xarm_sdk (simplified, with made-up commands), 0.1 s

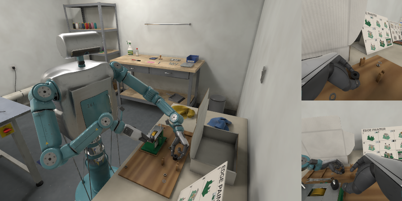R 480 8 159, 14 70 -70, 98 -20 0, 26, tips 15 18 124, 15 75 126, 6 44 74. L 619 102 26, -9 -70 -71, -99 13 0, 14, tips 16 -26 124, 15 -67 125, 6 -44 74. Base. Camera 907 -539 721, -52 73 -45, 82 57 -2
right.set_servo_cartesian([480.2, 7.7, 159.4, -179.9, -45.2, 78.5])
right.set_gripper_position(233)
right.move_thumb(15.4, 18.1, 124.3)
right.move_index(15.5, 75.3, 125.5)
right.move_middle(6.1, 43.6, 74.0)
left.set_servo_cartesian([618.7, 102.2, 26.5, 179.9, -44.9, -97.5])
left.set_gripper_position(126)
left.move_thumb(15.6, -26.2, 124.3)
left.move_index(15.5, -67.3, 125.4)
left.move_middle(6.4, -43.6, 74.4)
base.move(0.0, 0.0, 0.0)

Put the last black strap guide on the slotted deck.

right.set_gripper_position(231)
right.move_thumb(15.5, 18.9, 124.3)
right.move_index(15.5, 74.5, 125.5)
right.move_middle(6.6, 43.8, 73.8)
left.set_gripper_position(86)
left.move_thumb(15.6, -29.1, 124.3)
left.move_index(15.5, -64.3, 125.3)
left.move_middle(6.4, -43.7, 74.4)
base.move(-0.1, 0.1, 0.0)
